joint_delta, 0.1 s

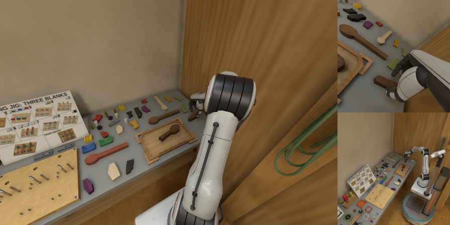R joints 50 24 98 31 50 -94, 547 -392 50, 0 1 -100, 100 3 0, 23, tips 21 35 177, 23 97 178, 8 62 106, -14 57 94, -30 55 85. Torso joints 469. Base. Camera 15 114 672, 66 -36 -66, -48 -88 0

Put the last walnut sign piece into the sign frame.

R499498504504494498499t500500500i499500500m499500500l500500500 B500500500
